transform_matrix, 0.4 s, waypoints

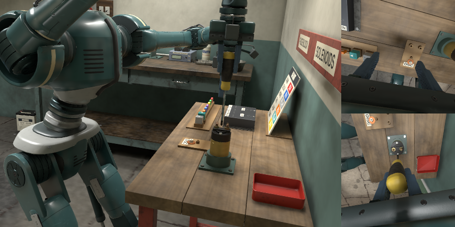R 460 78 295, 1 1 -100, 94 33 1, 29. L 392 290 182, -1 1 -100, 20 -98 -1, 78. Base. Camera 705 -766 428, -41 86 -30, 89 45 6
right matrix: -0.333 0.943 0.006 0.460 0.943 0.333 0.007 0.078 0.004 0.008 -1.000 0.295; gripper: 0.029
left matrix: 0.979 0.203 -0.011 0.392 0.203 -0.979 0.006 0.290 -0.009 -0.009 -1.000 0.182; gripper: 0.078
base: 0.000 0.000 0.000

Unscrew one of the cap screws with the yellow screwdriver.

right matrix: -0.334 0.943 0.006 0.461 0.943 0.334 0.007 0.075 0.004 0.008 -1.000 0.286; gripper: 0.000
left matrix: 0.979 0.203 -0.011 0.392 0.203 -0.979 0.007 0.290 -0.009 -0.009 -1.000 0.182
